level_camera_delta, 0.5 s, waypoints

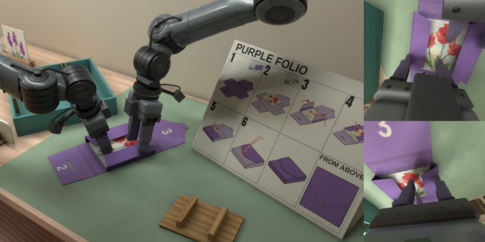R -111 577 792, -20 96 -19, 53 -6 -84, 49. L -210 586 813, 9 94 32, 50 24 -83, 64. Base. Camera 1393, 0 54 84, 100 0 0

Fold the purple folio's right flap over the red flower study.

R494500508504500502528 L499508498501500501501 B500500500
